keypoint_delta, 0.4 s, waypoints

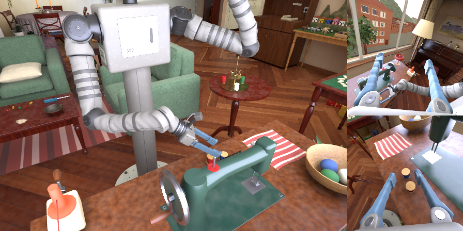R 160 564 625, 82 57 2, 3 0 -100, 57. L 112 21 760, -42 13 -90, -91 -10 41, 124. Camera 1386, 0 55 84, 100 1 0

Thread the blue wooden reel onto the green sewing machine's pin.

R542544484484501531509501534 L500500500
